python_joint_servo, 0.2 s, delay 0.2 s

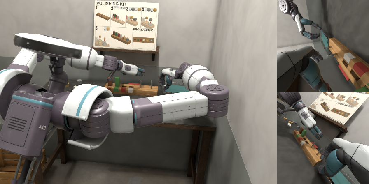R joints -47 122 79 89 127 -32 -40, 882 -249 909, 24 29 -93, 60 71 38, 25, tips 21 35 153, 30 80 155, 5 81 154. L joints 136 33 -105 103 28 -43 9, 919 -12 943, 85 24 -47, -26 96 1, 111, tips 21 8 153, 30 -124 155, 6 -123 155. Torso joints 276. Base. Camera -619 -655 1582, 84 33 -43, 37 -93 3
right.servo_j([-0.822, 2.121, 1.381, 1.559, 2.224, -0.552, -0.697])
right.gripper.move(0.025)
right.move_thumb(0.021, 0.035, 0.153)
right.move_index(0.030, 0.080, 0.155)
right.move_middle(0.005, 0.081, 0.154)
left.servo_j([2.380, 0.570, -1.829, 1.791, 0.483, -0.747, 0.161])
left.gripper.move(0.111)
left.move_thumb(0.021, 0.008, 0.153)
left.move_index(0.030, -0.124, 0.155)
left.move_middle(0.006, -0.123, 0.155)
torso.move(0.276)
base.move(0.000, 0.000, 0.000)

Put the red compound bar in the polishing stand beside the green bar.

right.move_thumb(0.021, 0.036, 0.153)
right.move_middle(0.006, 0.082, 0.154)
left.servo_j([2.397, 0.541, -1.850, 1.676, 0.636, -0.652, 0.082])
left.move_index(0.030, -0.123, 0.155)
left.move_middle(0.006, -0.124, 0.155)
